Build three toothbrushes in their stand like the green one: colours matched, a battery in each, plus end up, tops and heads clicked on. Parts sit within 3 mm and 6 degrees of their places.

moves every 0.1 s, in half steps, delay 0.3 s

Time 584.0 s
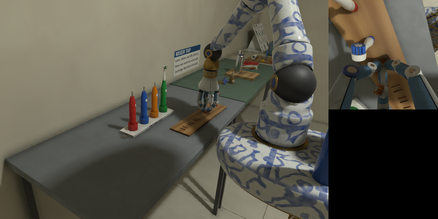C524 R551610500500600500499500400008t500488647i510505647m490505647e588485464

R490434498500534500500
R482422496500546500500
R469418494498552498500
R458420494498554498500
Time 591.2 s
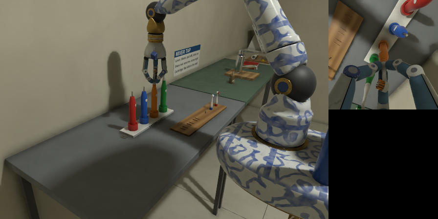C524 R493575486500600500415500552008t500489646i512506646m490505646e557482447

Rt500497500i502501500m498501500
Rt500493500i505503500m495503500
Rt500491500i507505500m492505500
Rt500492500i505504500
Ri503502500
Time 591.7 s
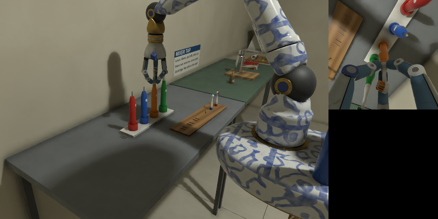C524 R493575486500600500415500552012t500487646i514507646m488507647e557482447

R500496500
R500476500
R502454500
R502436498
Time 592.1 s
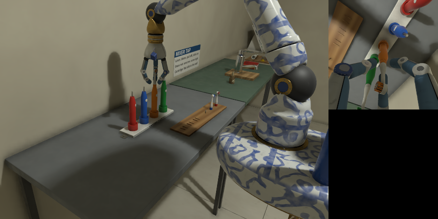C524 R493575486500600500415500552029t500478646i519511646m481511647e557482447

R500432500
R502444500500498500500
R509458504500496500500
R527470509500490500500
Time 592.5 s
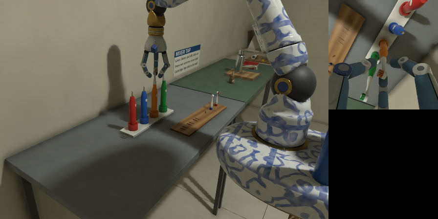C524 R493567486500600500415500552030t500477646i520511646m480511647e559480445

R547478518500484500500
R570484526498480502500
R585488531498478502500
R593496535500476502500
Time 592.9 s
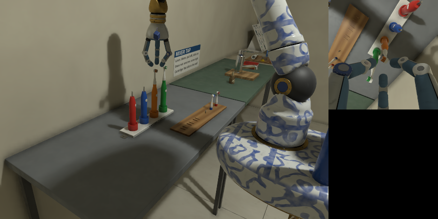C524 R496557487500600501413500549030t500477646i520511646m480511647e562478442

R596506538500474500500
R594522537500472498500
R591536537500470498500
R585550535501468496500e528500512
